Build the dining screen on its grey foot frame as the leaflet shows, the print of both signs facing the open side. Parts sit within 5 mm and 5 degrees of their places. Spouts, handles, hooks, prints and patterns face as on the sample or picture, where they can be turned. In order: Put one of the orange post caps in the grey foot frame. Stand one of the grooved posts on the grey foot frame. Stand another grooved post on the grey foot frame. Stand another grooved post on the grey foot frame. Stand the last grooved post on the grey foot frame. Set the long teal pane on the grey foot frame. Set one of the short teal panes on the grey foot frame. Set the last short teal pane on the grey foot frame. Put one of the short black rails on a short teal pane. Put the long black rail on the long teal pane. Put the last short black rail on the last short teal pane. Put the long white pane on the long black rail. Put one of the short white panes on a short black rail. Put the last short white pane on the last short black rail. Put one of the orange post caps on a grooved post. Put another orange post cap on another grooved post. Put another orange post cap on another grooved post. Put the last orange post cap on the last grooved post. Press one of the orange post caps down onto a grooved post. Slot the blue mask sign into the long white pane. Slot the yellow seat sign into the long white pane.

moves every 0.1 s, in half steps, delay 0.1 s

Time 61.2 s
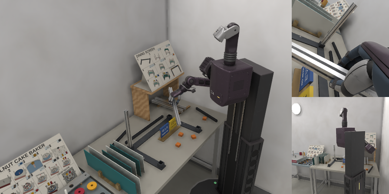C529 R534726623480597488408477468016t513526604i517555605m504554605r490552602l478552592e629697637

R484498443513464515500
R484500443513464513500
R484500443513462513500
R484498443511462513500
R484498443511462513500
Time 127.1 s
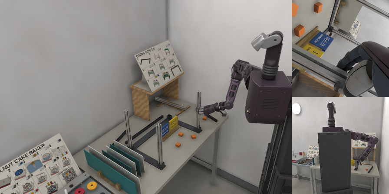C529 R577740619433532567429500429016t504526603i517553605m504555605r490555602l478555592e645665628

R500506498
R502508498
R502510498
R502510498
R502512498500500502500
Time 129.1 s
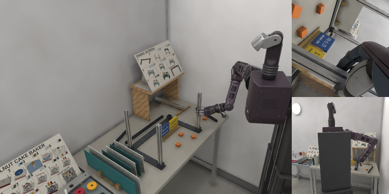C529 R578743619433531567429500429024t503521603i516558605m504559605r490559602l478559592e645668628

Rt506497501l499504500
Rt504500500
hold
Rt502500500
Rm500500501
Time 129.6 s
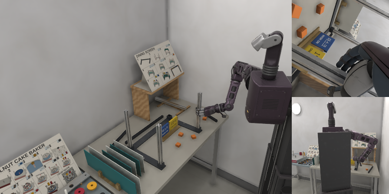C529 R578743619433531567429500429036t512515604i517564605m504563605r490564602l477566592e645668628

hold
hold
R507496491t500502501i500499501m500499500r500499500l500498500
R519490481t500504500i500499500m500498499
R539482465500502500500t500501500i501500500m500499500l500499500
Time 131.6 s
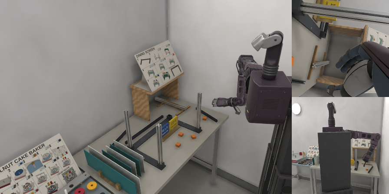C529 R614742639485559580401485493033t512516604i518562605m504562606r490563602l477565592e651656629

R533504542486538499500
R533504542488538499500
R533502542490538499500
R531504542490538499500
R531504542490540501500
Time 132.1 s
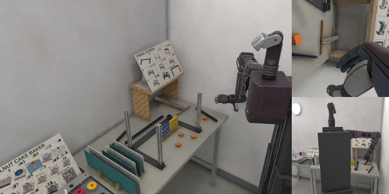C529 R624744649510568573404486525033t512516604i518562605m504562606r490563602l477565592e652652629

R531504540492538501500
R531502538494536500500
R527502534494532500500
R518502525494524500500
R511502515496514498500
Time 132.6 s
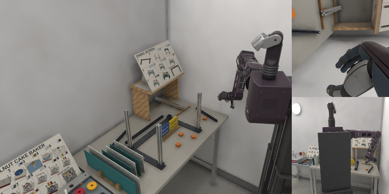C529 R632745659530573562417488554033t512516604i518562605m504562606r490563602l477565592e652649629

R504500506500506498500
hold
R500498498500500500500
hold
hold
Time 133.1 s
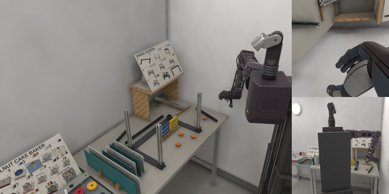C529 R634745661535574558421490560033t512516604i518562605m504562606r490563602l477565592e652649629

B503499500
B510497500
R496500498 B521494500
B533491501
B544489501
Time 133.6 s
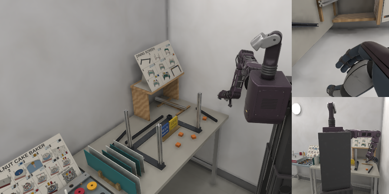C529 R631745662534574558421489560033t512516604i518562605m504562606r490563602l477565592e648649631

B553486501
B559485501
B562483501
B564483501
B565483501
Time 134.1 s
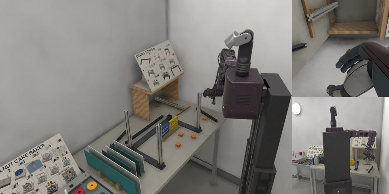C529 R604745676534574558420490560033t512516604i518562605m504562606r490563602l477565592e622649644

B562484501
B558484501
B551486500
B544488500
B534491500
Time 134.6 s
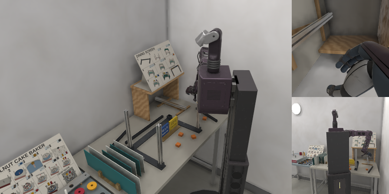C529 R576745689534574558420490559033t512516604i518562605m504562606r490563602l477565592e592649659

B523494501
B511497501
hold
hold
hold
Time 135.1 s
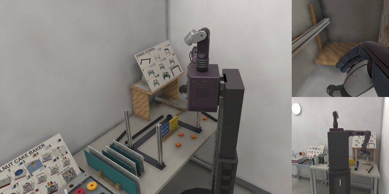C529 R563745695534574558420490559033t512516604i518562605m504562606r490563602l477565592e582649664

hold
hold
R494502500500504502500
R494502500499508508500
R490506505499516514500
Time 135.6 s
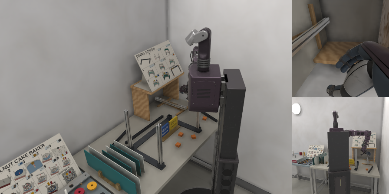C529 R564745695534574558421490560033t512516604i518562605m504562606r490563602l477565592e582649664

R485510507498522520500
R481514511498528526500
R479514512498530528500
R479516512498530528500
R479514512496530528500
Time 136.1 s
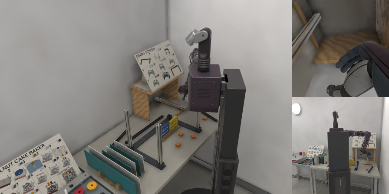C529 R560749697531581551436478574033t512516604i518562605m504562606r490563602l477565592e581653664

R479514512496530528500
R479514512496532528500
R479516510498532528500
R479516512498530528500
R481516511498530528500
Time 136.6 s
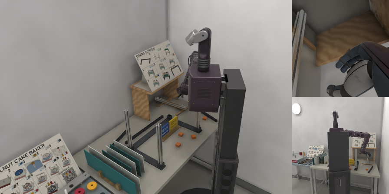C529 R555753700522588541464468588033t512516604i518562605m504562606r490563602l477565592e579658663

R483514511496530528500
R481514509496530528500
R481516509496530530500
R481516509498530528500
R481516509498532528500
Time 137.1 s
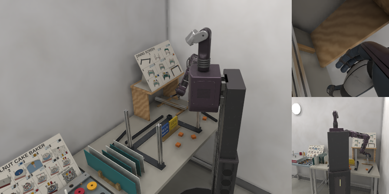C529 R550757703509593534497466594033t512516604i518562605m504562606r490563602l477565592e577664663

R481514509496532528500
R481516509496530530500
R483516509496530528500
R483516509498530528500
R481516509498530528500
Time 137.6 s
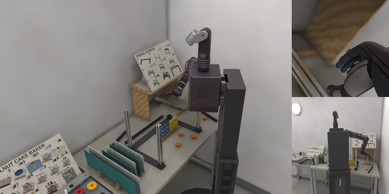C529 R546761706494595531529472591033t512516604i518562605m504562606r490563602l477565592e574669662

R481516509496530528500
R483516509496530526500
R485514507498526524500
R488510505499520518500
R494506502499512512500
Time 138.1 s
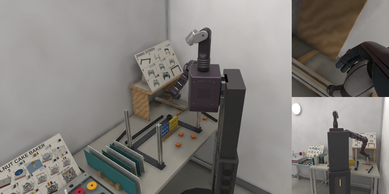C529 R541766709481593532556484581033t512516604i518562605m504562606r490563602l477565592e571674660

R498502500498506506500
hold
hold
R492504503
R485512507
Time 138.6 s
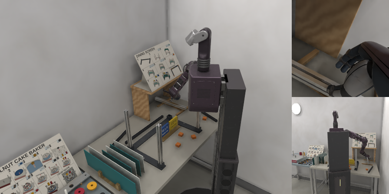C529 R540766710477592532562488578033t512516604i518562605m504562606r490563602l477565592e571675660

R473526514502502500500
R469536518
R477538514
R488536505
R498528500
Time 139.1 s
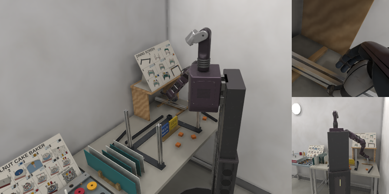C529 R535773713478592533562488577033t512516604i518562605m504562606r490563602l477565592e565685655

R500522498
R502512498
hold
hold
R500498498
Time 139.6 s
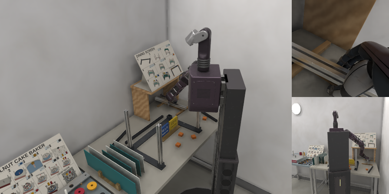C529 R534778713477592533562487577033t512516604i518562605m504562606r490563602l477565592e562690652

hold
Rt500511500i500488500m500488500r500488500l500489500
hold
Rt500506500i500494500m500497499r500493500l500493500
Rt501506498i500500499
Rt502519493i499494497m500499498r500499499
Rt503528487i499487494m500494497r500497499
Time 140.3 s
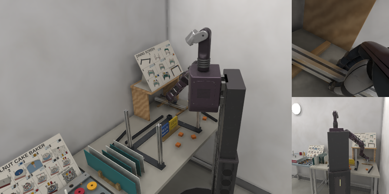C529 R534778713477592533562487577020t513522605i518555606m504556605r490554602l477555592e562690652

Rt503525488i499486494r500495498
Rt503526489i500481494m500490497r500494498l500496499
Rt502525489i500481494
Rr501496499l500497500
Rt501527488
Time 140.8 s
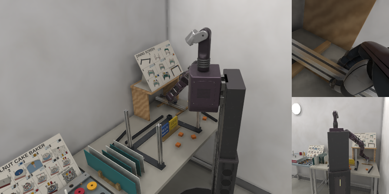C529 R534778713477592533562487577016t514526603i518555605m503554605r489553602l477553591e562690652

hold
Rl501498499
hold
R502496498
hold
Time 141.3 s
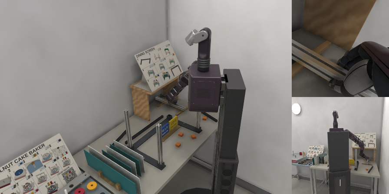C529 R534778713477592533562487577016t514525604i518554605m503554605r490553602l477552591e562690652

Rt500528488l501500500
R500498498
hold
R500496498
R506488496e503484510
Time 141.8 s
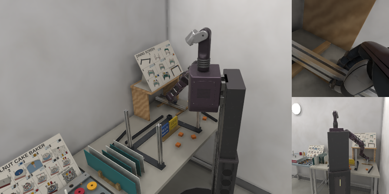C529 R534778714477592533562487577016t514525604i518554605m503554605r490553602l478552591e562690652

R511476489
R525464480500500498500t500528487i499484494l499500500
R536458469
R545462462
R551470456e555462516
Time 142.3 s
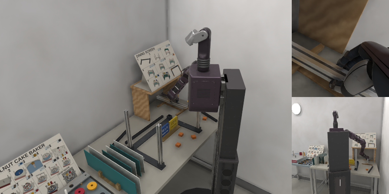C529 R539773710478592533562487577016t513525604i519554605m503554605r490553602l477553592e567682657

R553476454e567476505
R549476458e568486499
R538480467e556490496
R528484476e540494495
R515490487l501498500
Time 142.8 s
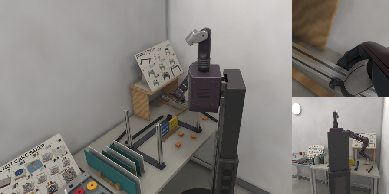C529 R550767701478592533562487577016t513525604i519554605m503554605r490553602l477553592e582675659

hold
hold
hold
hold
R500494496500496498500
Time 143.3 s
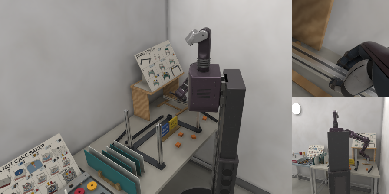C529 R552766699478592533562487577016t513525604i519554605m503554605r490553602l477552592e584674658

R502488496498492496500
R506478496495482492500e507472510
R510472495495474488500
R512464493493468485500
R511460491493464483500
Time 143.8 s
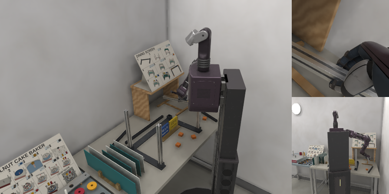C529 R554762699480594528550486585016t513525604i519554605m503554605r490553602l477552592e585669660

R511460491491464483500
R511460491491464483500
R512460493491462483500
R512458493493462483500
R513460491493464483500
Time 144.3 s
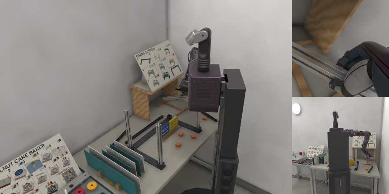C529 R557753696487598515519488597016t513525604i519554605m503554605r490553602l477552592e579651664

R513458491493464483500e486444499
R511460491491462483500e494448496
R511460491491462483500e500446494
R511462491493464483500e502454494
R509462491495464482500e507454491
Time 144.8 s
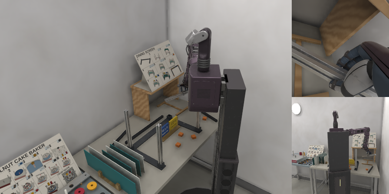C529 R560743694498600506487494599016t513525604i519554605m503554605r490553602l477552592e575637664

R507464489495462484500e513460491
R503468486497462484500e517470491
R499472484501462486500e521474490
R496476480505462486500t500528488i498485494l499498499e517482493
R492482477507460489500e508488495
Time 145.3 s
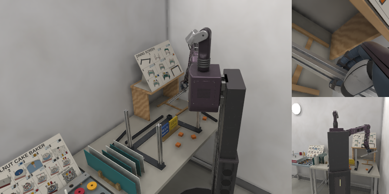C529 R562736692510599505456500590016t513525604i519554605m503554605r490553602l477552592e578627662

R488484477509460491500
R484492475513462491500
R480494473515462493500
R480498469516462495500
R480498469516462497500
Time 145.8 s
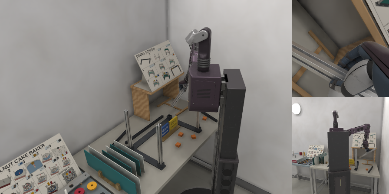C529 R559733687514597519429496570016t513525604i517554605m503554605r490553602l476551591e578625661

R480500471518464497500
R478500472518464497500
R480500471518464495500
R480500471518462495500i500485495m501491496r500497499l501499500
R480500471518462495500
